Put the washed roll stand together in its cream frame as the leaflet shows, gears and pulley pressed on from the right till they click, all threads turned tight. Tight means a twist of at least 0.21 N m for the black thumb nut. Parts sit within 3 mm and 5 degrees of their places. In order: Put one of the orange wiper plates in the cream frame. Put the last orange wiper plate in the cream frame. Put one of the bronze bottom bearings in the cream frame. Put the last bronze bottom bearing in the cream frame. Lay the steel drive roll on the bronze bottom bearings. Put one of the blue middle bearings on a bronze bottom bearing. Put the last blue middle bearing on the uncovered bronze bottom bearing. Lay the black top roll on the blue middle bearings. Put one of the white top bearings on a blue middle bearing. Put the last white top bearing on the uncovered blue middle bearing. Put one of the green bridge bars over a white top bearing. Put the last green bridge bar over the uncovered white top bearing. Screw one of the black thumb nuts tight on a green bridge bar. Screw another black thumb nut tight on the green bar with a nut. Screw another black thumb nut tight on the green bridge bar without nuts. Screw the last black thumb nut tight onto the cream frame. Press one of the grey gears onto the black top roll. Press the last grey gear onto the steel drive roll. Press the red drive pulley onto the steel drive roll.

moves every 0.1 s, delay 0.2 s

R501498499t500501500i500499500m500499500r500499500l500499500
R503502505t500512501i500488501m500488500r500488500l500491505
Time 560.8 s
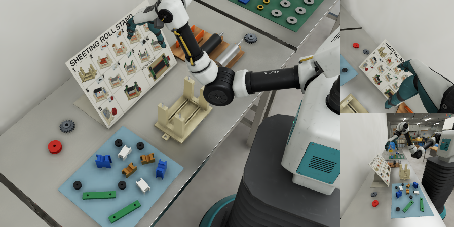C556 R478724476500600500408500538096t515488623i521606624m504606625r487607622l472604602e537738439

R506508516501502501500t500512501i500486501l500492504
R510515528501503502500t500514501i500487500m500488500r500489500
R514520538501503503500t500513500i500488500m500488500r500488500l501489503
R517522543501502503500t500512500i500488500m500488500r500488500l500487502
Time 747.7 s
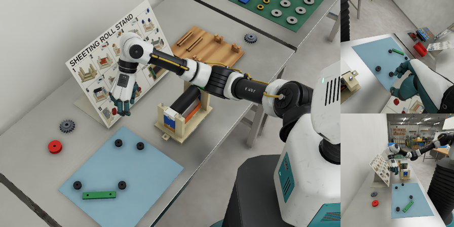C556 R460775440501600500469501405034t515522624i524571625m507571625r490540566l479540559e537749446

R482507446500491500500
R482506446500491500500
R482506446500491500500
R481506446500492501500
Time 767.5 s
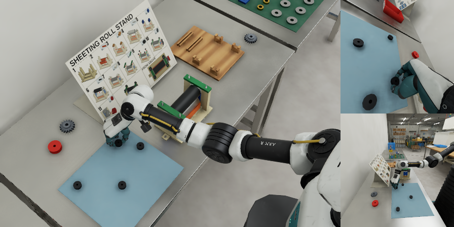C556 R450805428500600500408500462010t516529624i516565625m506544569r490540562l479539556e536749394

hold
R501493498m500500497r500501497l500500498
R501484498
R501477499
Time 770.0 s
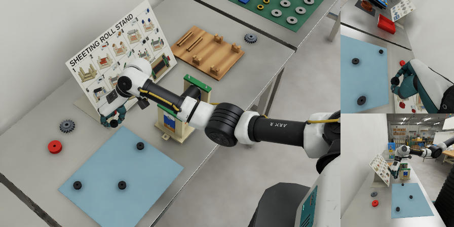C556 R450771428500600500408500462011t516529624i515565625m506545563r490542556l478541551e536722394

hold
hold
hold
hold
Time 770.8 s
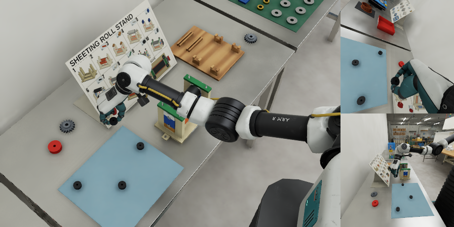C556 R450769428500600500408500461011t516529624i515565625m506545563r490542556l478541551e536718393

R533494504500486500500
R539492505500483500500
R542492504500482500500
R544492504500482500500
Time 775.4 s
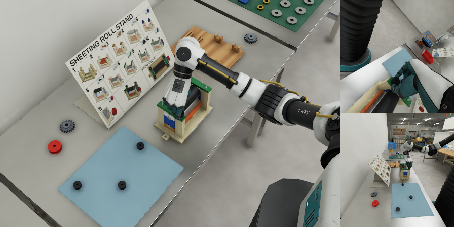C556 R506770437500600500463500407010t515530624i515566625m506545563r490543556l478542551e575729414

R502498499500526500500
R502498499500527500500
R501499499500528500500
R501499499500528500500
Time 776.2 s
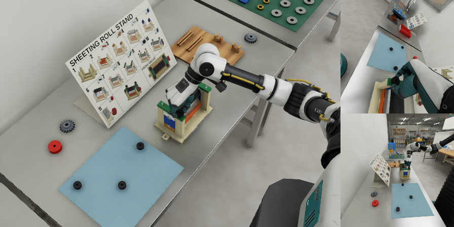C556 R506770437500600500411500454009t515531624i515566625m506545563r490543556l478542551e598730417

R501499499500544500500
R501499499500549500500
R501499499501552500500
R501499499501554500500
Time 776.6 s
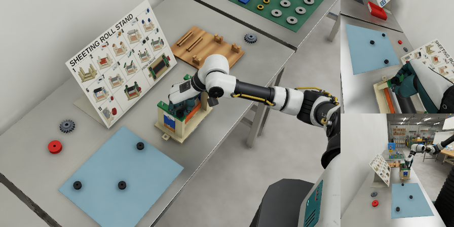C556 R506770437500600499401500512009t516531624i515566625m506545563r490543556l478542551e605735410

R500499499501554500500
R500499499500554499500t500519494i504477492
R500499499500554499500
R500499499501554499500
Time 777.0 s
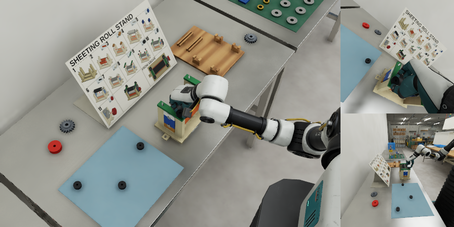C556 R506770437499600499435500576009t517530624i515565625m506545563r490543556l478542551e592749390

R500499499501554499500
R500499499500554499500t500521493
R500499499500552499500t500516495i503484495
R501499500500544499500t500506499i501494499
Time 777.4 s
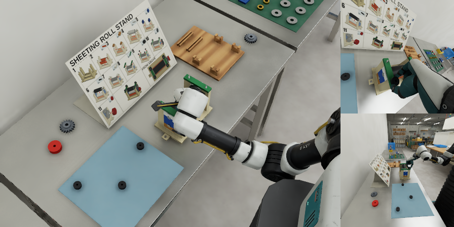C556 R506770437499600500505500600010t516529624i515564625m506545563r490543556l478542551e572750377

R501500500501530499500t501499500i500501500
R501501500500496500500t501497500i499503500
R501501499500463500500t501497500i499505500
R502499499500444500500t501498500
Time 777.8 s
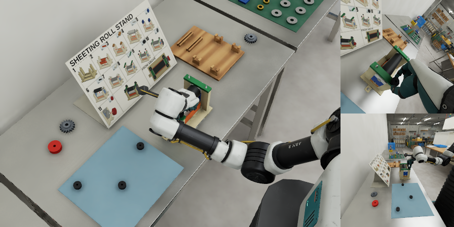C556 R505771437500600500542500591014t515527624i516566625m506545563r490543556l478542551e562747376

R502497499501440500500i500501500
R500497499501439501500
R499498499501439501500t500499500m500499503r500499502l500499501
R499497499500440501500t499499500i500501500m500500506r500497504l501498505
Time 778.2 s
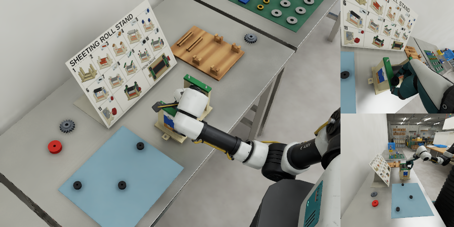C556 R506771437501600500464500593017t516525624i515569625m506545563r490543556l478542551e583752381

R499497498500441501500i500501500m500500506r500499505l501499503
R499497497500442501500m500500506r500499503l501498503
R499497497499444501500m500500502r500500502l501498503
R499497498499446501500m500500502r500500502
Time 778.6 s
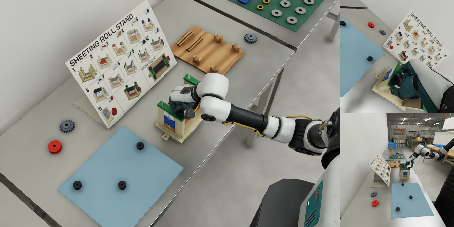C556 R506772437501600501408500539018t515524624i515570625m506544570r490541561l478540555e602742402

R499497498499448501500m500500502r500500502
R498496498499450501500t500501500i500499500m500500504r500499504l500501503
R499496498499450501500t500508498i501492498m500500502r500499503l500501501
R499496499499449501500t501516496i502484496m500500498r500500499l500501499
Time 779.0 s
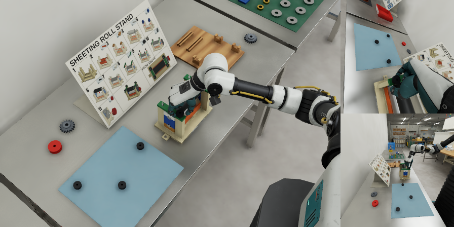C556 R506772437501600501405501468018t515524624i515571626m507544573r490540564l479538558e601731415

R499497499499446501500t502522493i503478493r500500497l501500497
R500497498500446500500m500500497l501501497
R500497498500478500500i503479494m500500497r500500497
R501497498500521500500m500500497l501501498
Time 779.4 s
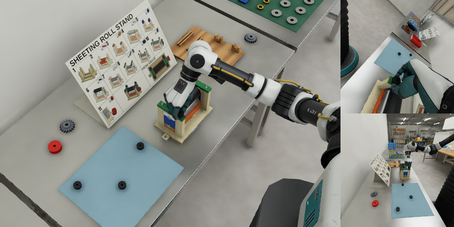C556 R506771437500600501450500414009t516532623i516567625m507544571r490540562l479539556e580730415

R503497498500548500500t501519494i502481494m500500497r500500497l500500498
R503497498500552501500t501518494m500500497l500500498
R501498499500551501500m500500497r500501497l500500498
R499498499500550501500
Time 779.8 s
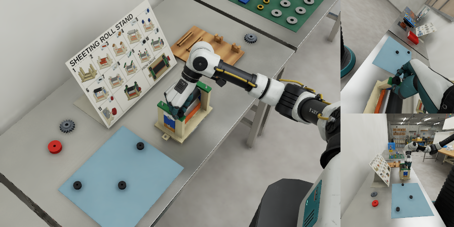C556 R506771437501600500417501444008t514532623i515567625m507544567r490540559l479540554e594730417

R499498499500550501500t504517494m500501497l500501498
R500498499501551501500
R500498499501553500500r500501499
R499498499501555500500
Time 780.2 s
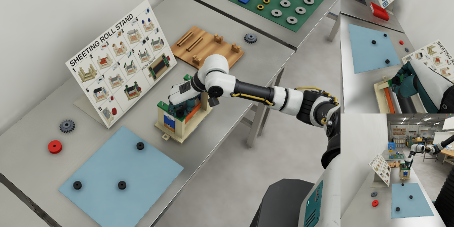C556 R506771437500600500400500509009t516532623i515567625m507545563r490541557l478541552e605735410

R499497500501557500500
R500498500501558500500t500517494r499501499l500501500
R500498500501560500500
R500498500501560499500
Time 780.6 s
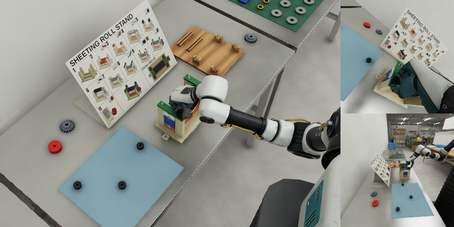C556 R506771437499600499436500577009t517531623i515566625m507545563r490542556l478541551e592750389

R501498501500560499500i503483494
R501497501500560499500t500509498i501492498
R501497500501560499500t501500500i500501500
R501497500501531499500t501499500i499503500
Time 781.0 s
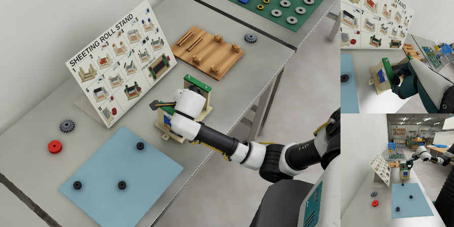C556 R506771437499600499514501599010t516529624i516565625m507545563r489542556l478542551e570750376

R501498500501486499500t501499499i499504500
R502499500500453500500
R502498499500441500500i500501500
R502498499501438500500
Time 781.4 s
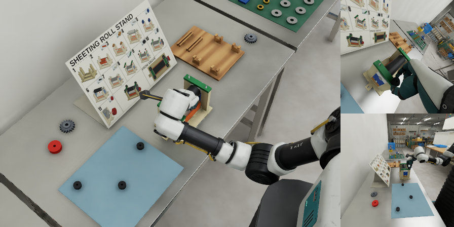C556 R506771437500600500515500599016t517526623i515569625m507545563r489542556l478542551e569750376

R500498499501438500500t499502500
R499498498500439501500i500499500
R499497498500441501500
R499497498500441501500
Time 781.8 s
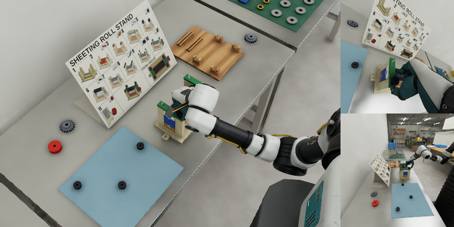C556 R506771437501600500436500577015t517526623i515569625m507545563r489542556l478542551e591750389

R499497497499443501500t500499500m500500501r500500501
R500497497499444501500
R500497497499448501500
R499497498499450501500t499500501i501501500m500499508r500498507l501497507
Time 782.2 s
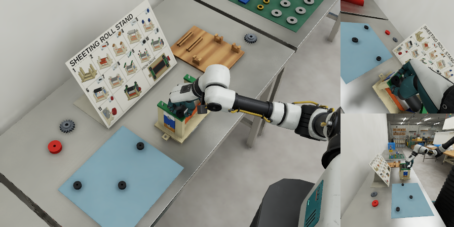C556 R506771437501600501400501509015t516527623i515569625m507545564r490542557l478542551e604736410

R499498498499450501500t499502501i501500500m499499511r500498509l501497508
R499497498499449501500i501500500
R499497498499447501500t500501500i500498500
R499497498499444500500t501507498i501491498m500500499r500500499l500500499
